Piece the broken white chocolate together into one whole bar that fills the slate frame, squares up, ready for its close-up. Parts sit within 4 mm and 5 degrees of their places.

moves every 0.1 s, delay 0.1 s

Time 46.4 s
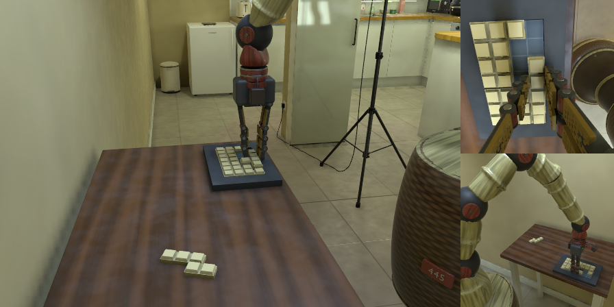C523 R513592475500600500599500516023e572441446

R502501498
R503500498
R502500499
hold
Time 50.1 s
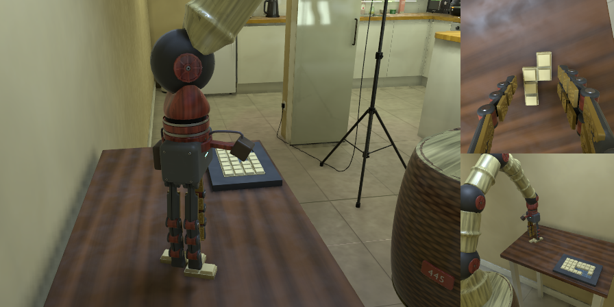C523 R485591378500600501482501402060e558448398

R501499500
hold
hold
hold
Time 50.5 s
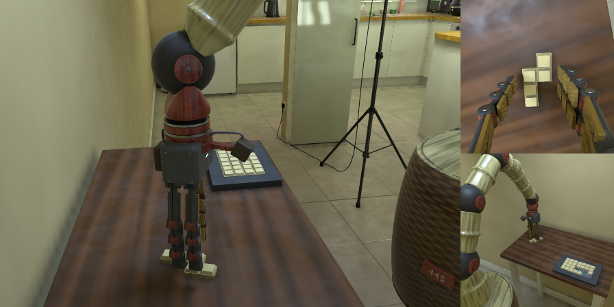C523 R485591378500600500481500402060e558448398

hold
R502502500
R502507500
R502510500
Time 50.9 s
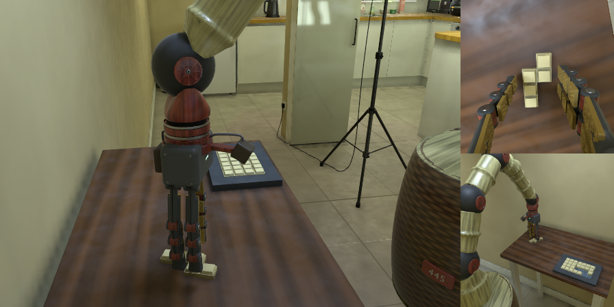C523 R486593378500600500481500402060e557449398

R501509500
R501506500
R501502500500500500478
hold
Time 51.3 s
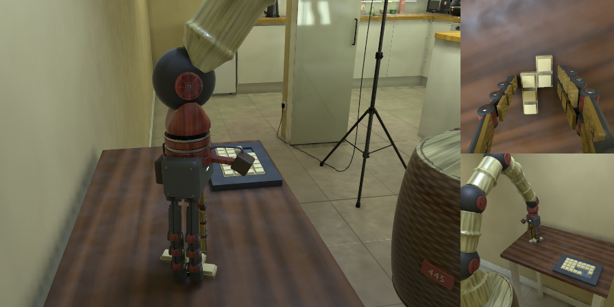C523 R485596378500600500481500402060e556451397

hold
hold
hold
hold
hold
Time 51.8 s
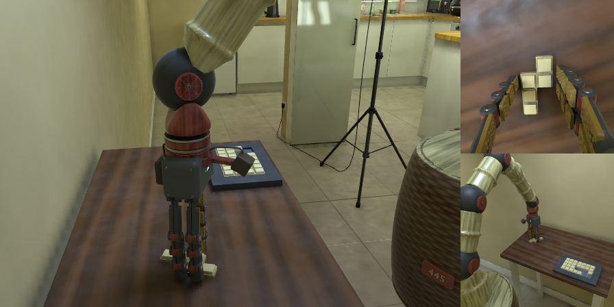C523 R485596378500600500481500402049e556451397

hold
R501497501
R501490501
R501483501
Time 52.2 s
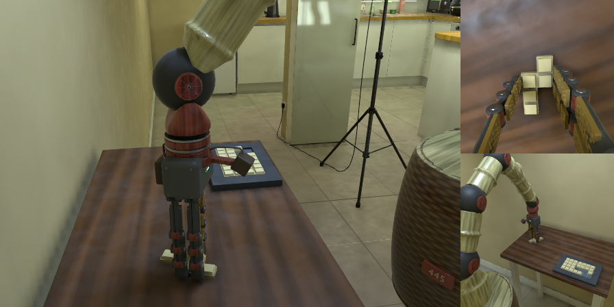C523 R486596378500600500481500402046e556450398

R503479507500497500500
R505479516500492500500
R507481531500485500500
R511485545500478500500
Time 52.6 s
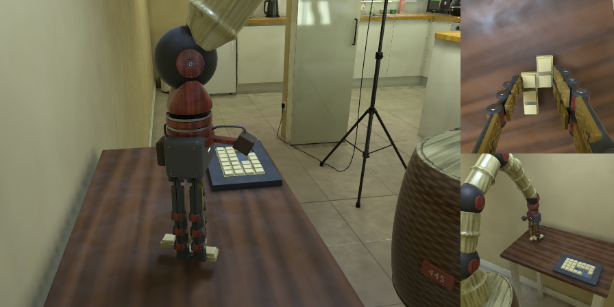C523 R487588383500600500490500400046e561444402

R513489554500473500500
R514491558501470500500
R514495559501469500500
R514498559501470500500
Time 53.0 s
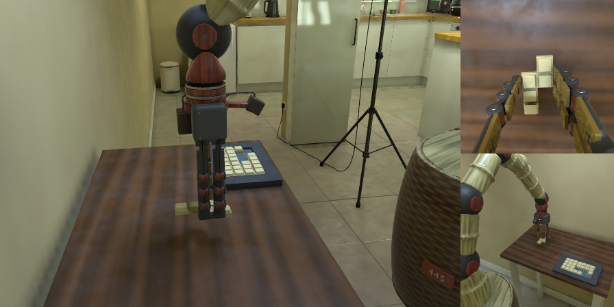C523 R492584407500600499532499405046e567439415

R514499559501470500500
R514499559502469500500
R514498560502469500500
R514498560501470500500
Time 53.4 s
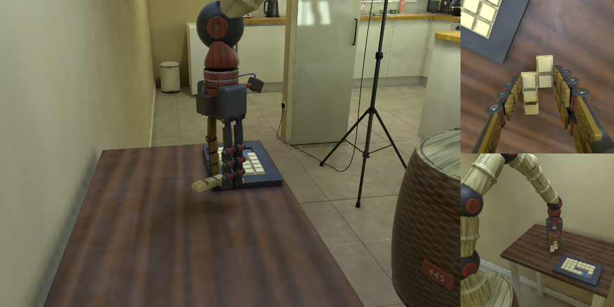C523 R497584433500600499571500430046e570438427

R514499559501470500500
R514500559501469500500
R514501559501469500500
R514503559502470500500
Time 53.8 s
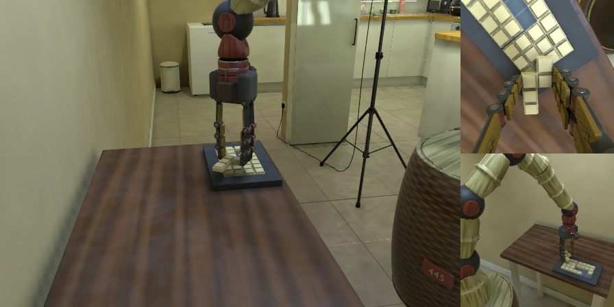C523 R503584459500600498595500469046e572439439

R514505555502472500500
R512507549501475500500
R509507536501482500500
R506507521501489500500
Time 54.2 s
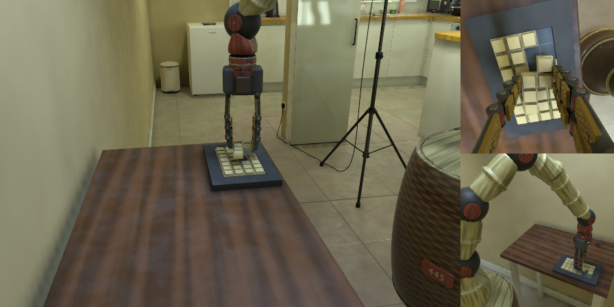C523 R508587483500600499600500509046e572442450

R502504509502494500500
R501502502501498500500
hold
hold
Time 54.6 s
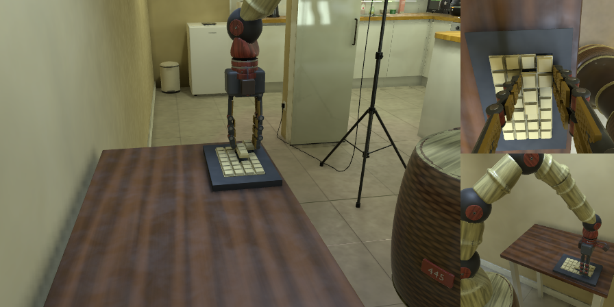C523 R508589486500600500599500516046e571443451

hold
R502500500500500501500
R502502499500500503500
R502503499499500504500
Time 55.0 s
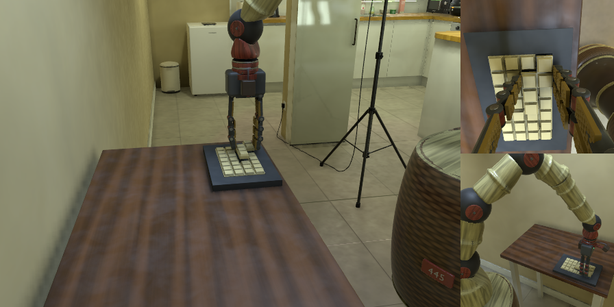C523 R508590486498600500599502516046e572443451

R502503500499500505500
R502503500499500505500
R503502500500500504500
R503500500500500503500
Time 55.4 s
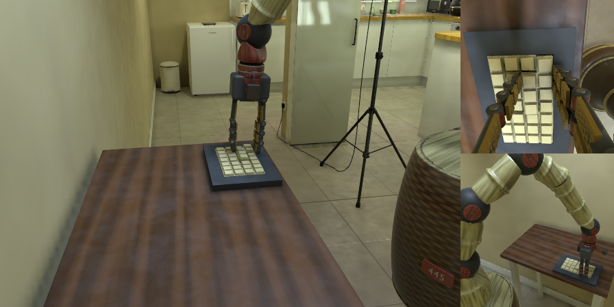C523 R509592486492600499598508516046e573443452

hold
hold
R501499500500500500510
R501499500500500501506
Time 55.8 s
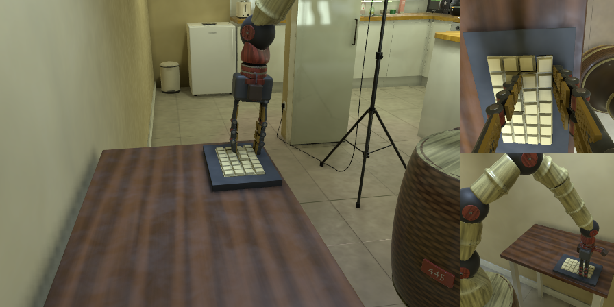C523 R509592486491600499598510516046e574443453

hold
hold
hold
hold
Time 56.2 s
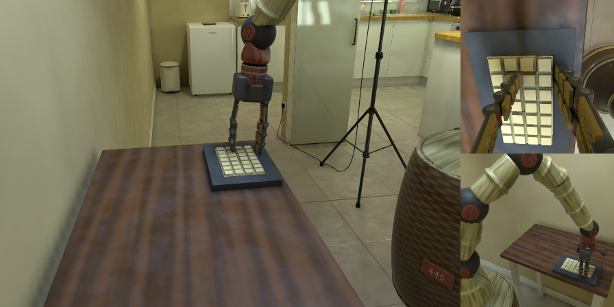C523 R509592486490599498598510516052e574443453

hold
R502493499
R502486499500500500531
R502479499502501503500
R503473499505501507500
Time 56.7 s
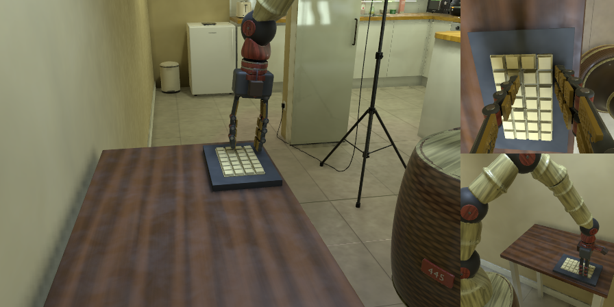C523 R509588486488599500598512515052e577440451

R506461497509501512500
R511450494512501515500
R518447490513501516500
R521451488512500515500
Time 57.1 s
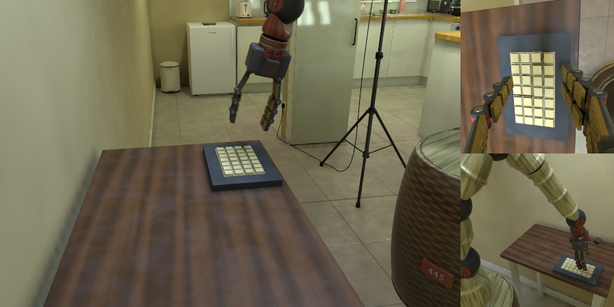C523 R514568484468593516594530517080e598427437

R518464491509500511500e542483474
R512478494505500507500e526490485
R505490498502500503500e512496493
R502496500e504499498
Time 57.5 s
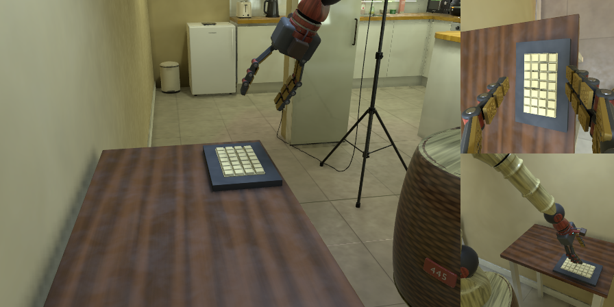C523 R519557481456586525589539521083e612422428

Re500500500
R502498500
hold
hold
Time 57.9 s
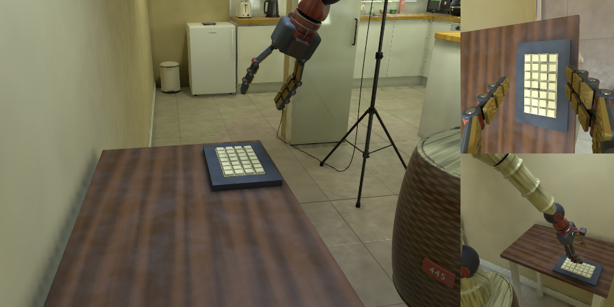C523 R519557481457587524590539521083e612422428

hold
R502498500
hold
hold
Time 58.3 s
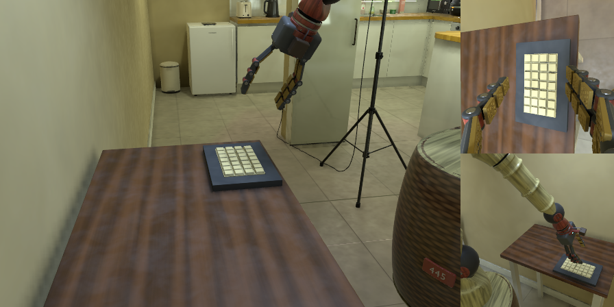C523 R519557481457587524590539521083e612422428

hold
hold
hold
hold
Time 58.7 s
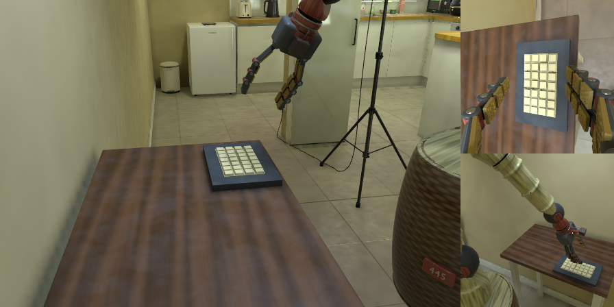C523 R519557481457587524590539521083e612422428

done
